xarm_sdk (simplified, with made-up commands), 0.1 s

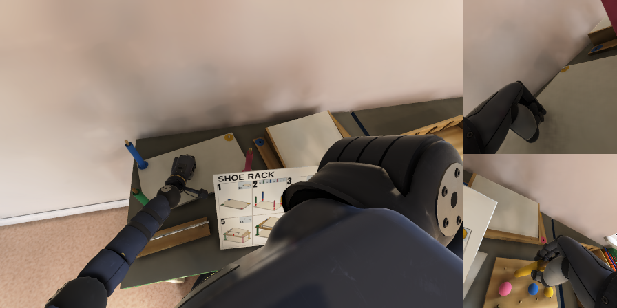R 37 -613 155, 0 0 -100, 64 -77 0, 18, tips 15 29 125, 21 62 126, 4 62 126, -13 60 122, -27 61 110. L 523 -198 44, 31 -35 -88, -59 66 -47, 0, tips 21 -43 80, 18 -44 123, 6 -43 74, -10 -40 66, -22 -38 60. Base. Head -40 56. Camera 104 -45 766, 42 -36 -83, -64 -77 0
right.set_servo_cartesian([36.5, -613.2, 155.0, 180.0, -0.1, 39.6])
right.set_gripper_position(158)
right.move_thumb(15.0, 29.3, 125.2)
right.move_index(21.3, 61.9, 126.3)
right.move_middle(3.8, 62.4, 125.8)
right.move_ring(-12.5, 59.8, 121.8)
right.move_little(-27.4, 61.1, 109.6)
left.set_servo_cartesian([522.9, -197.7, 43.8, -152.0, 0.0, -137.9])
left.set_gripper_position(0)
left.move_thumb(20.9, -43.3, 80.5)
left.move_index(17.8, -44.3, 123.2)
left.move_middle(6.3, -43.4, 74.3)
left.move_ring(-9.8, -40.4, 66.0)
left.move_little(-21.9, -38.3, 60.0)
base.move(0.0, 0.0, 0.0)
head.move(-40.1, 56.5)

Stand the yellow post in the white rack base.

right.set_servo_cartesian([36.3, -613.3, 154.6, 180.0, -0.1, 39.6])
right.set_gripper_position(10)
right.move_thumb(17.0, 50.3, 118.2)
right.move_index(20.3, 51.9, 122.3)
right.move_middle(3.8, 58.4, 123.8)
right.move_ring(-12.5, 57.7, 121.8)
right.move_little(-27.4, 58.8, 109.5)
left.set_servo_cartesian([522.9, -197.9, 43.8, -152.0, 0.0, -137.9])
left.move_thumb(21.6, -44.9, 80.9)
left.move_index(17.6, -45.3, 122.6)
left.move_middle(6.2, -43.2, 74.4)
left.move_ring(-9.9, -39.8, 65.6)
left.move_little(-21.8, -38.3, 59.9)
base.move(-0.1, 0.0, 0.0)
